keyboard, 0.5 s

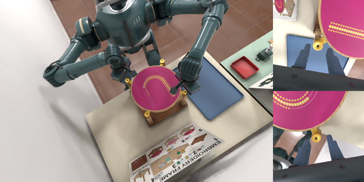R -193 737 385, 0 100 0, -41 0 -91, 37. L 94 749 306, 0 100 0, -48 0 87, 37. Base. Camera 982, -17 91 38, 98 18 0

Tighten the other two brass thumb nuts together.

R> a5 f12 w9 q7 L> d1 f1 s1
